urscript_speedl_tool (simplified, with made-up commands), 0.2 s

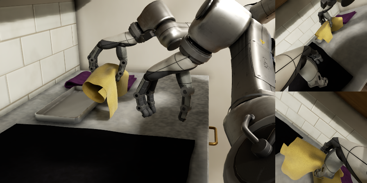R -104 237 884, -27 96 4, -95 -28 14, 55, tips 12 12 134, 25 83 135, 6 83 135, -11 83 131. L 59 253 612, 0 100 0, 88 0 -48, 59, tips 12 -13 134, 25 -88 136, 7 -89 135, -11 -90 131. Base. Camera 354, -1 32 95, 100 2 0

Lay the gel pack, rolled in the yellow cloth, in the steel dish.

right: speedl(in_tool([-0.028, 0.194, 0.024, -0.40, -0.05, 0.05]), a=5)
right: rq_move(157)
right: set_thumb([0.000, 0.000, 0.000])
right: set_index([0.000, 0.000, 0.000])
right: set_middle([0.000, 0.000, 0.000])
right: set_ring([0.000, 0.000, 0.000])
left: speedl(in_tool([0.000, 0.000, 0.000, 0.00, 0.00, 0.00]), a=5)
left: rq_move(109)
left: set_thumb([0.000, 0.000, 0.000])
left: set_index([0.000, 0.000, 0.000])
left: set_middle([0.000, 0.000, 0.000])
left: set_ring([0.000, 0.000, 0.000])
set_base([0.000, 0.000, 0.00])
